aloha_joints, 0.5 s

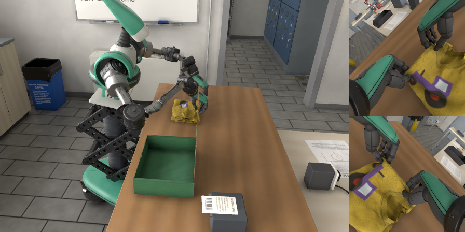R joints 57 55 -47 122 60 -74 36, 488 -128 858, -13 12 -98, 92 38 -7, 0, tips 19 45 121, 20 61 126, 4 59 126, -12 52 121, -28 54 109. L joints 79 38 -72 115 54 -74 55, 494 3 862, -11 -11 -99, -92 38 6, 0, tips 15 -47 120, 23 -59 126, 3 -56 125, -12 -51 121, -28 -52 109. Torso joints 180. Base. Camera 482 -1511 1597, -7 87 -49, 100 9 1
[1.381, 0.661, -1.248, 2.008, 0.936, -1.292, 0.955, 0.00, 0.015, -0.047, 0.120, 0.023, -0.059, 0.126, 0.003, -0.056, 0.125, -0.012, -0.051, 0.121, -0.028, -0.052, 0.109, 1.002, 0.960, -0.816, 2.123, 1.055, -1.285, 0.627, 0.00, 0.019, 0.045, 0.121, 0.020, 0.061, 0.126, 0.004, 0.059, 0.126, -0.012, 0.052, 0.121, -0.028, 0.054, 0.109, 0.180, 0.000, 0.000, 0.000]

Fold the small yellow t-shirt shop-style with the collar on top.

[1.426, 0.664, -1.207, 2.060, 0.995, -1.365, 0.978, 0.00, 0.021, -0.077, 0.102, 0.019, -0.032, 0.114, 0.005, -0.045, 0.119, -0.012, -0.051, 0.121, -0.028, -0.052, 0.109, 1.049, 0.974, -0.775, 2.175, 1.116, -1.361, 0.657, 0.00, 0.017, 0.056, 0.116, 0.020, 0.045, 0.121, 0.005, 0.052, 0.122, -0.012, 0.052, 0.121, -0.028, 0.054, 0.109, 0.180, 0.000, 0.000, 0.000]
